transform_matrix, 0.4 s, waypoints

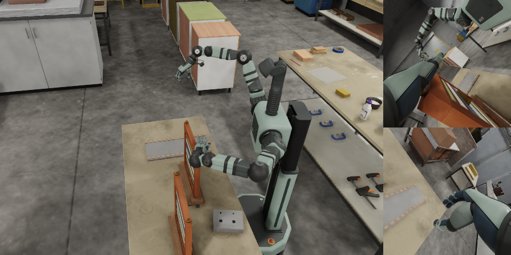R 545 -371 477, 0 0 -100, 94 35 0, 41, tips 12 12 104, 20 66 105, 5 66 105, -8 34 55. L 438 184 329, -7 -47 -88, 12 87 -48, 25, tips 47 -87 62, 23 -121 81, 4 -129 86, -15 -121 82. Base. Camera 517 1383 1422, -1 -79 -61, -100 0 2
right matrix: -0.350 0.937 0.000 0.545 0.937 0.350 -0.002 -0.371 -0.002 -0.001 -1.000 0.477; gripper: 0.041; thumb: 0.012 0.012 0.104; index: 0.020 0.066 0.105; middle: 0.005 0.066 0.105; ring: -0.008 0.034 0.055
left matrix: -0.990 0.121 -0.071 0.438 0.140 0.871 -0.471 0.184 0.005 -0.477 -0.879 0.329; gripper: 0.025; thumb: 0.047 -0.087 0.062; index: 0.023 -0.121 0.081; middle: 0.004 -0.129 0.086; ring: -0.015 -0.121 0.082
base: 0.000 0.000 0.000

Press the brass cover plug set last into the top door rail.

right matrix: -0.350 0.937 0.000 0.545 0.937 0.350 -0.002 -0.372 -0.002 -0.001 -1.000 0.477; middle: 0.005 0.067 0.105
left matrix: -0.990 0.098 -0.097 0.437 0.134 0.859 -0.494 0.183 0.035 -0.503 -0.864 0.311; thumb: 0.046 -0.087 0.062; middle: 0.004 -0.128 0.086
